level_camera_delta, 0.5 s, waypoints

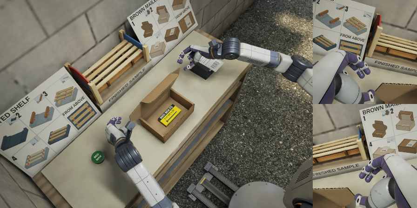R 74 876 726, -68 65 -34, -45 -1 89, 32, tips 15 23 124, 24 70 126, 6 70 125, -10 40 66, -21 40 59. L -181 877 436, 25 64 72, 94 0 -33, 32, tips 15 -23 124, 24 -70 125, 6 -70 125, -10 -40 66, -22 -39 60. Camera 1077, -5 86 51, 100 6 0

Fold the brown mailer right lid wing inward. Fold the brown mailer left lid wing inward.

R474512466499501500483t500507500i500489500m500489500r500500500l500500500 L530512532500501500486t500495500i500509500m500509500r500500500l500500500
